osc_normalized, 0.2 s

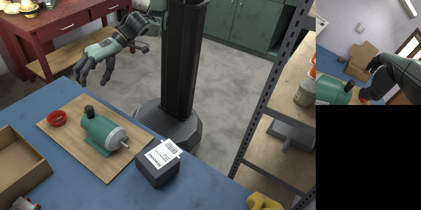R 626 153 240, 45 -10 -89, 87 -17 46, 62, tips 20 16 149, 31 97 150, 8 97 149, -13 49 80. Base. Camera 976 764 771, -54 -47 -70, -66 75 0

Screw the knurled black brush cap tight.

[-0.072, -0.022, 0.055, -0.020, -0.204, 0.220, -0.08, 0.000, 0.000, 0.000, 0.000, 0.000, 0.000, 0.000, 0.000, 0.000, 0.000, 0.000, 0.000, 0.000, 0.000, 0.000]
